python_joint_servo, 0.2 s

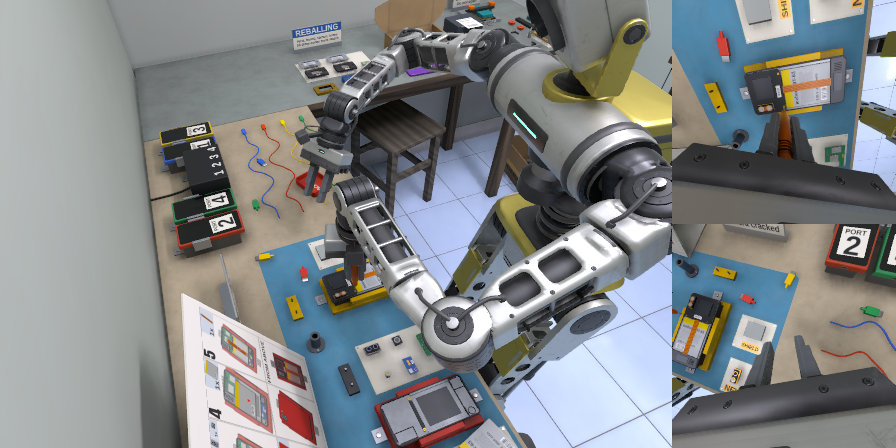R joints 39 69 -53 118 -113 57 6, 435 -243 913, 39 32 -86, 63 -78 0, 30. L joints 66 14 -81 95 -113 95 -25, 394 -4 896, 0 0 -100, -97 24 0, 14. Torso joints 449. Base. Camera 523 553 1615, -12 -69 -71, -98 20 -3
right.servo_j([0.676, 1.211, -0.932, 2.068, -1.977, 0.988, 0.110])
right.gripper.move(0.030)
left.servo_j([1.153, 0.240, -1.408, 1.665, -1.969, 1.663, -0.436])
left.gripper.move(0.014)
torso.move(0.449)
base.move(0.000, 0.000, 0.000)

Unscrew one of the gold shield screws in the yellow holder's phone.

left.servo_j([1.203, 0.246, -1.463, 1.666, -1.924, 1.619, -0.888])
left.gripper.move(0.000)
